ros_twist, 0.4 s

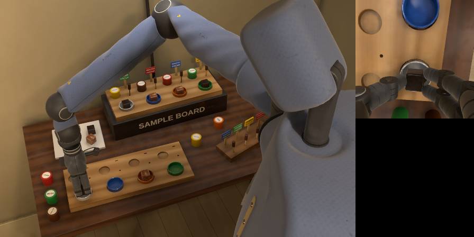R 762 -342 68, 1 0 -100, -56 83 0, 24, tips 0 -24 178, 15 23 179, -15 23 179. Base. Camera 110 559 1298, 23 -71 -66, -96 -27 -4

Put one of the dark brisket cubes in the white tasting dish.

twist: {linear: {x: 0.001, y: -0.001, z: -0.015}, angular: {x: 0.00, y: 0.00, z: 0.00}}
gripper: {position: 0.036}
thumb: {thumb_x: 0.000, thumb_y: -0.028, thumb_z: 0.000}
index: {index_x: 0.000, index_y: 0.025, index_z: -0.001}
middle: {middle_x: 0.000, middle_y: 0.027, middle_z: 0.000}
cmd_vel: {linear: {x: 0.000, y: 0.000}, angular: {z: 0.000}}
